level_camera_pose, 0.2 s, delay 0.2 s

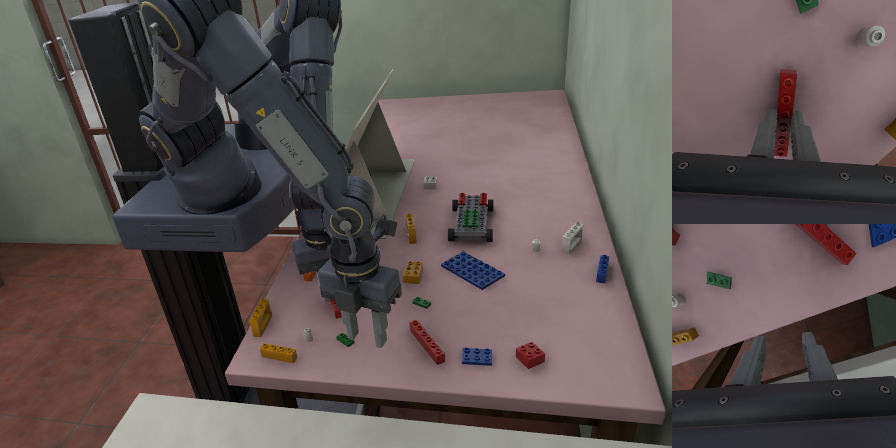R -32 581 657, 0 100 0, 87 0 -50, 38. L -96 651 863, 0 100 0, -97 0 -23, 14. Base. Camera 1417, -7 50 86, 99 14 0
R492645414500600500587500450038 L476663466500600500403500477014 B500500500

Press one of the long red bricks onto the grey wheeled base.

L480654466500600500401500489000
